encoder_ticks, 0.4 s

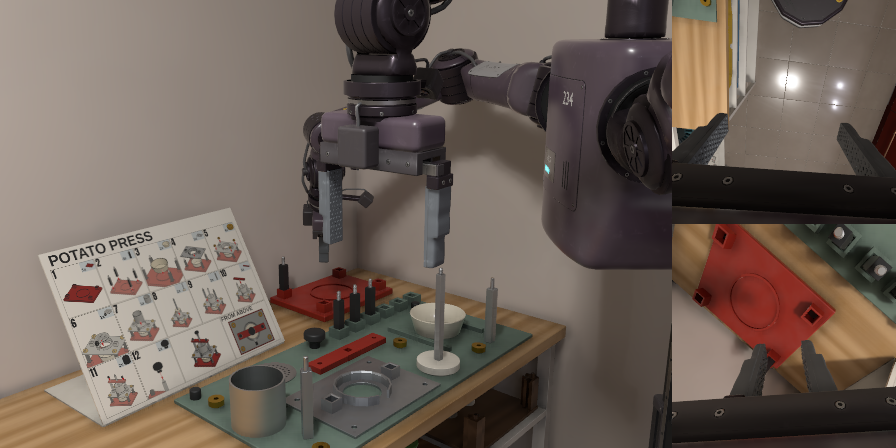R joints 102 66 -124 82 -71 -13 104, 479 -544 159, 4 -36 -93, -2 93 -36, 34. L joints 167 51 -144 123 -82 42 -165, 377 278 423, 0 0 -100, -78 62 0, 110. Torso joints 864. Base. Camera 393 926 615, 4 -96 -26, -100 -4 -1
3213,2803,632,2980,1240,1898,3235,34,3952,2626,415,3446,1118,2521,168,110,864,0,0,2048

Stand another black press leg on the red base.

3204,2736,608,3004,1126,1947,3044,34,3952,2626,415,3445,1118,2521,168,110,864,0,0,2048
